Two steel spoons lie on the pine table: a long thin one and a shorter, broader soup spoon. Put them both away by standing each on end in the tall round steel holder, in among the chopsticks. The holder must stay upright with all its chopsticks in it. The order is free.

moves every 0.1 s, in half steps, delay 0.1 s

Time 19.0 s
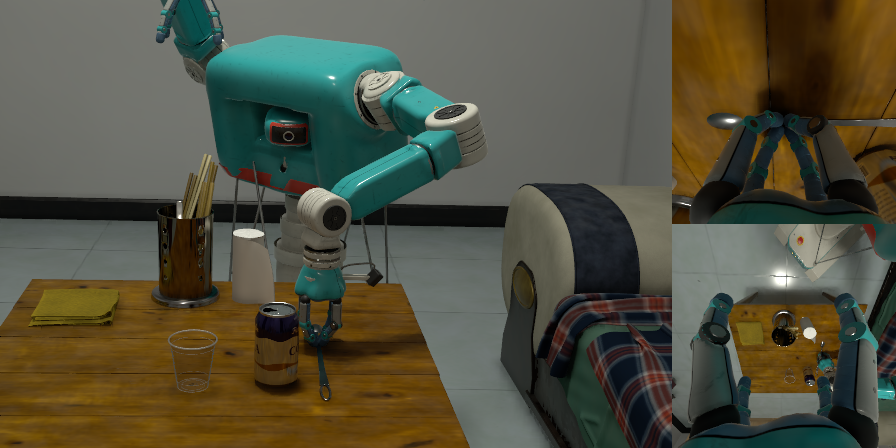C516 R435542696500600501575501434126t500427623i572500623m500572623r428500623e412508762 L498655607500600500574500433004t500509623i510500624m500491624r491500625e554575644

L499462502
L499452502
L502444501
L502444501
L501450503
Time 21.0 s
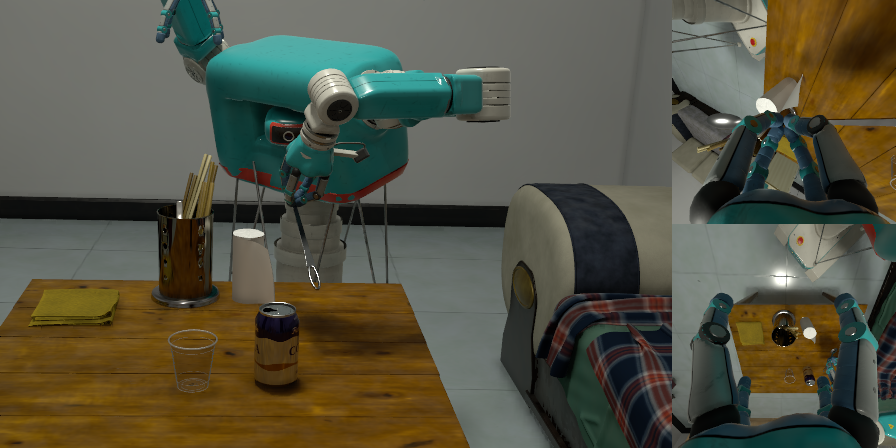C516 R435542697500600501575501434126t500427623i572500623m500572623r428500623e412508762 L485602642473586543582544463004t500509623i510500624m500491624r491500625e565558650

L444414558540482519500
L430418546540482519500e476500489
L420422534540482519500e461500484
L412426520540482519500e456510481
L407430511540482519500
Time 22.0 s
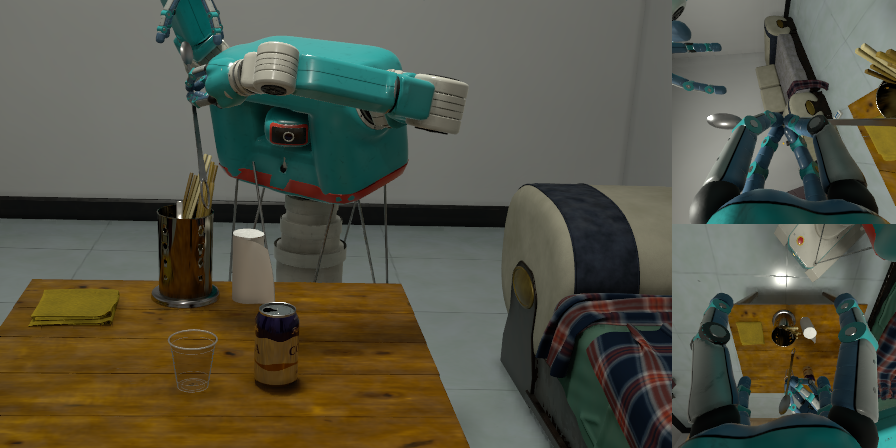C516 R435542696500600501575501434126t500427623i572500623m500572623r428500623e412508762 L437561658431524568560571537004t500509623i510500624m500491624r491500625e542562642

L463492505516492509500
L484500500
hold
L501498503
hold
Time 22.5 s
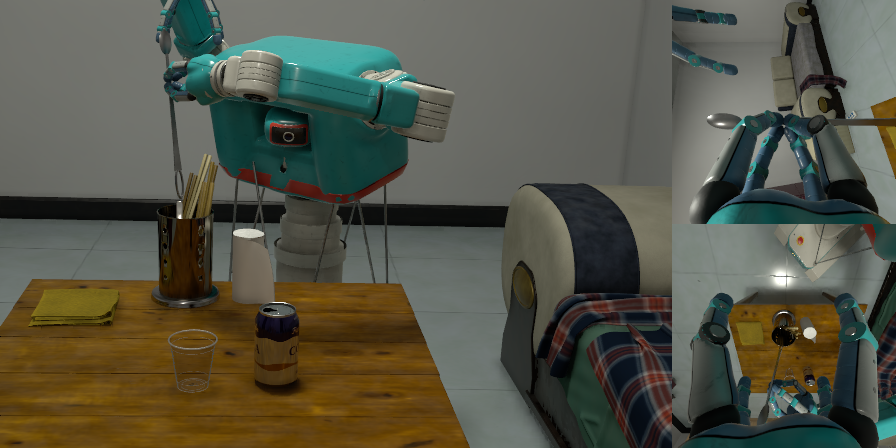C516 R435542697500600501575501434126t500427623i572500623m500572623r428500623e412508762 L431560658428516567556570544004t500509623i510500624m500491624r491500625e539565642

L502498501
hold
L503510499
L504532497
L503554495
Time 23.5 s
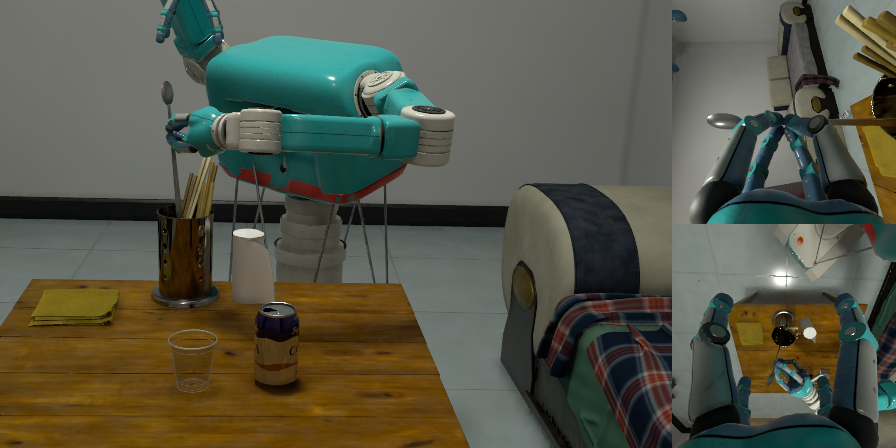C516 R435542697500600501575501434126t500427623i572500623m500572623r428500623e412508762 L433584655428516567556570544004t500509623i510500624m500491624r491500625e540575642

L504564493
L503546495501500498500
L502532496
L503524499
L504520497
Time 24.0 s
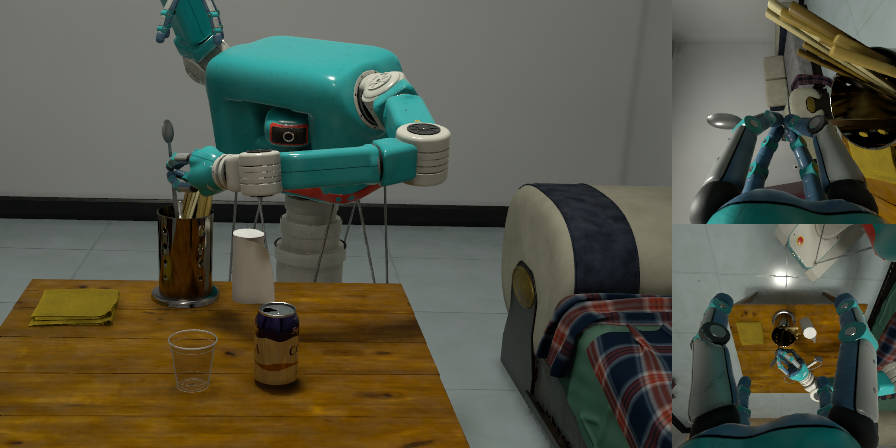C516 R435542697500600501575501434126t500427623i572500623m500572623r428500623e412508762 L433599653428516567557570544004t500509623i510500624m500491624r491500625e540583642

L502520496
L500514500
L502504501
L502498501
hold
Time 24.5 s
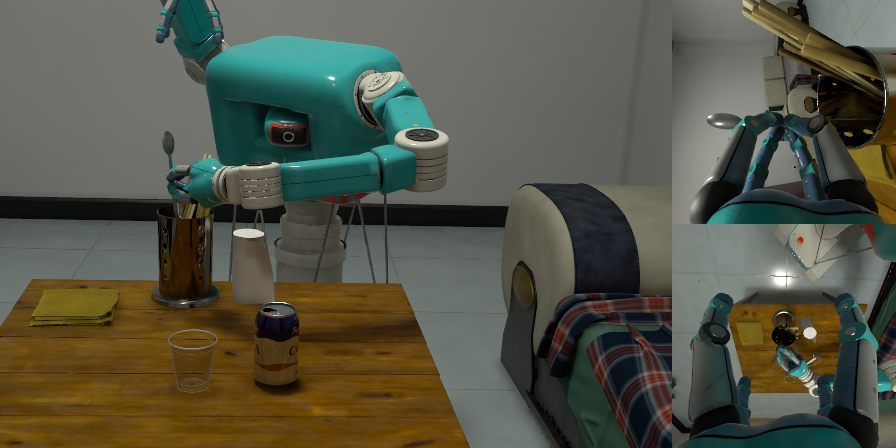C516 R435542697500600501575501434126t500427623i572500623m500572623r428500623e412508762 L434603653428516567557570544004t500509623i510500624m500491624r491500625e539586643

hold
Lt500491494i483500490m500517489r517500489
Lt500500497i494500495m500505494r505500494
Lt500510500i508500499m500491498r492500498
Lt500514500i512500499m500486499r487500499
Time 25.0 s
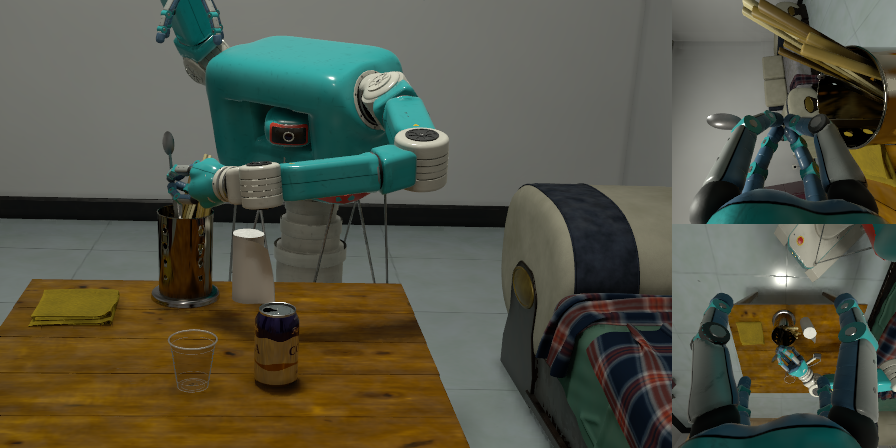C516 R435542697500600501575501434126t500427623i572500623m500572623r428500623e412508762 L433603653428516567557570544006t500510622i510500623m500491623r490500624e539586643

Lt500513501i514500500m500485500r485500500
Lt500507501i509500501m500490501r490500501
Lm500496501
Li501500500r499500500
L507494495
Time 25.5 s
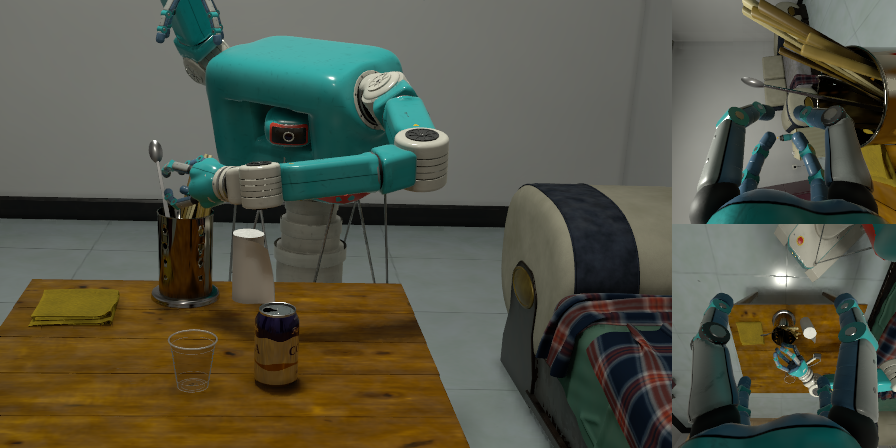C516 R435542697500600501575501434126t500427623i572500623m500572623r428500623e412508762 L433603653428516567557570544033t500523623i523500623m500477623r477500623e539586643

L520488484
L534478471t500499500
L548468458
L556460451
L560450448
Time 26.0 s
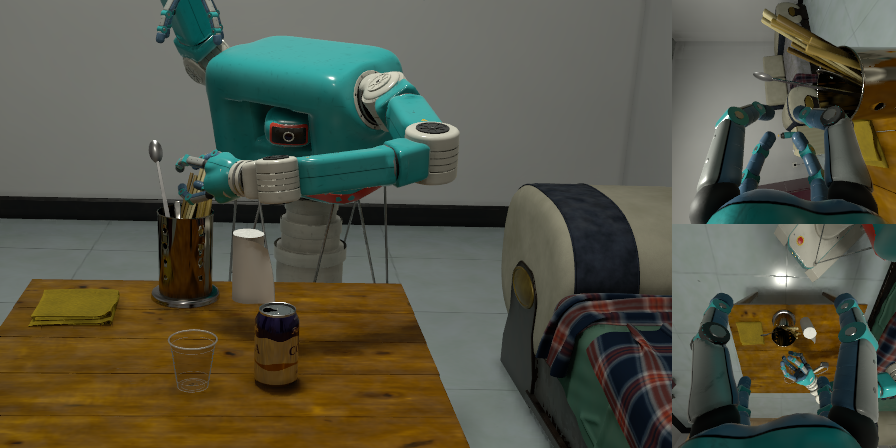C516 R435542697500600501575501434126t500427623i572500623m500572623r428500623e412508762 L442598645428516567557570544032t500523623i523500623m500477623r477500623e543583643

L555448453501500503500
L546456461
L529470475
L512484491
hold
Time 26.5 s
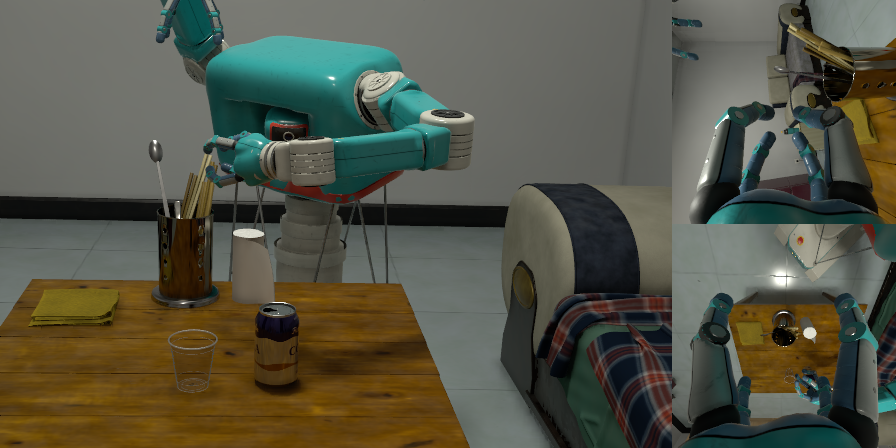C516 R435542697500600501575501434126t500427623i572500623m500572623r428500623e412508762 L454588634427515567556570545032t500522623i523500623m500477623r477500623e549576643

hold
hold
hold
hold
hold
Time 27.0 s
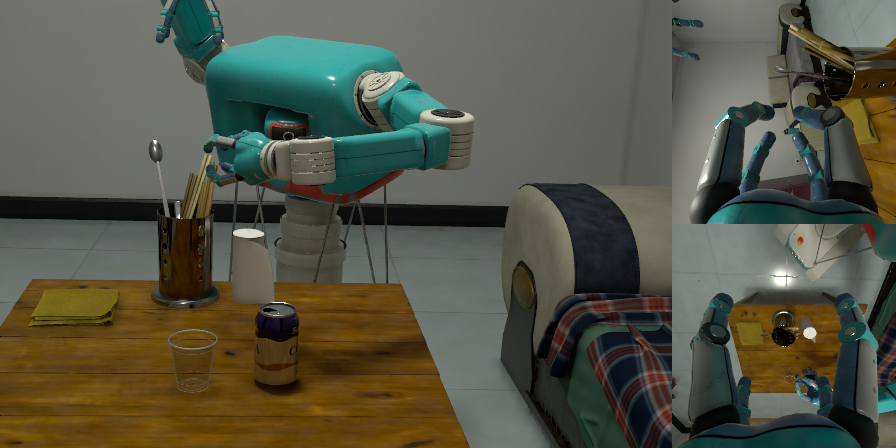C516 R435542697500600501575501434126t500427623i572500623m500572623r428500623e412508762 L453588634428515567556570545032t500522623i523500623m500477623r477500623e549576643

hold
hold
hold
hold
hold
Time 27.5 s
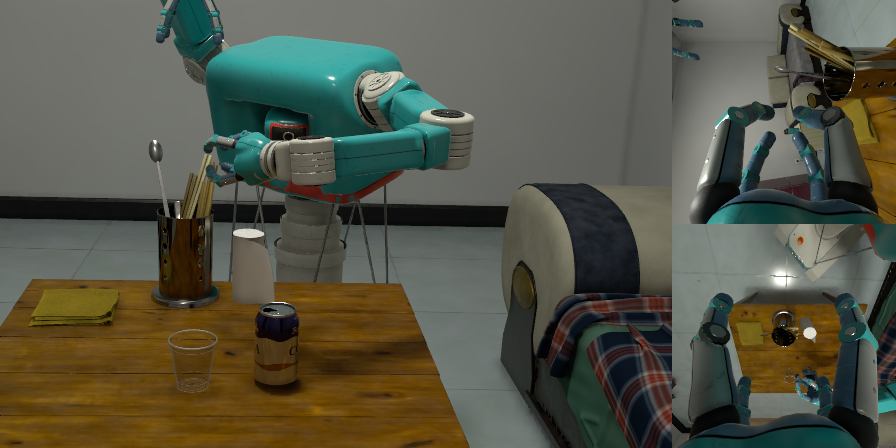C516 R435542697500600501575501434126t500427623i572500623m500572623r428500623e412508762 L453588634428515567556570545032t500522623i523500623m500477623r477500623e549576643

hold
hold
hold
hold
hold
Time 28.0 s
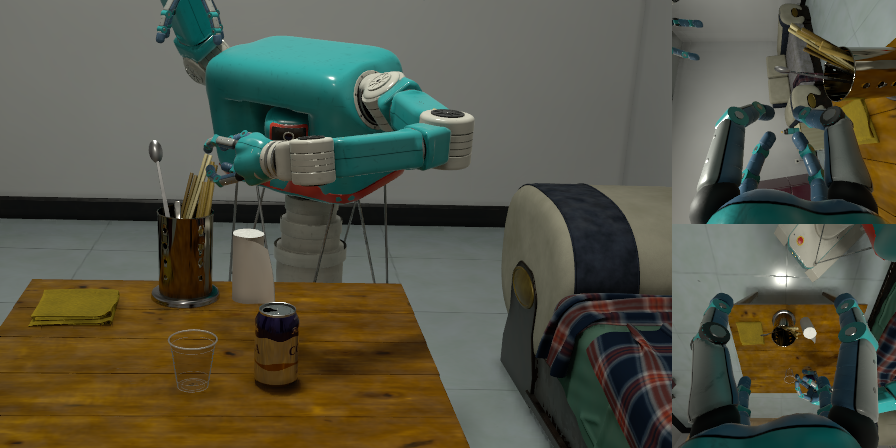C516 R435542697500600501575501434126t500427623i572500623m500572623r428500623e412508762 L453588634428515567556570545032t500522623i523500623m500477623r477500623e549576643

done
